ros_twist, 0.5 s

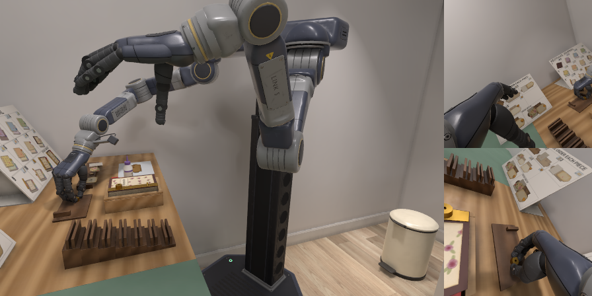R 587 -245 22, 1 1 -100, 91 42 1, 10, tips 14 32 124, 24 57 126, 7 58 125, -10 40 65, -21 39 59. L 599 177 338, 20 -45 -87, -73 52 -44, 96, tips 15 12 123, 21 -106 124, 4 -106 125, -13 -107 122, -28 -104 102. Base. Camera 781 568 371, -69 -67 -25, -70 71 2

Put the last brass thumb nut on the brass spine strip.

right_twist: {linear: {x: -0.008, y: 0.007, z: 0.045}, angular: {x: -0.01, y: 0.00, z: 0.13}}
right_gripper: {position: 0.000}
right_thumb: {thumb_x: -0.002, thumb_y: -0.001, thumb_z: 0.001}
right_index: {index_x: 0.000, index_y: -0.002, index_z: 0.001}
right_middle: {middle_x: 0.000, middle_y: 0.000, middle_z: 0.000}
right_ring: {ring_x: 0.000, ring_y: 0.000, ring_z: -0.007}
right_little: {little_x: 0.002, little_y: 0.002, little_z: -0.005}
left_twist: {linear: {x: 0.000, y: 0.000, z: 0.000}, angular: {x: 0.00, y: 0.00, z: 0.00}}
left_gripper: {position: 0.096}
left_thumb: {thumb_x: 0.000, thumb_y: 0.000, thumb_z: 0.000}
left_index: {index_x: 0.000, index_y: 0.000, index_z: 0.000}
left_middle: {middle_x: 0.000, middle_y: 0.000, middle_z: 0.000}
left_ring: {ring_x: 0.000, ring_y: 0.000, ring_z: 0.000}
left_little: {little_x: 0.000, little_y: 0.000, little_z: 0.000}
cmd_vel: {linear: {x: 0.000, y: 0.000}, angular: {z: 0.000}}
